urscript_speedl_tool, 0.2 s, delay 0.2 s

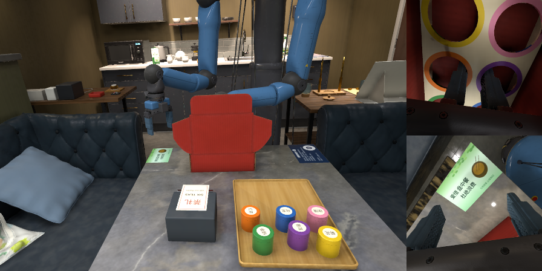R -197 354 988, 0 100 0, 67 0 74, 94. L 53 453 890, -1 100 0, -4 0 -100, 25. Base. Camera 1226, -2 37 93, 100 5 0

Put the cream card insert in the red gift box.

speedl(in_tool([0.000, 0.000, 0.000, 0.00, 0.00, 0.00]), a=5) # right
rq_move(0) # right
speedl(in_tool([0.000, 0.000, 0.000, 0.00, 0.00, 0.00]), a=5) # left
rq_move(100) # left
set_base([0.000, 0.000, 0.00])
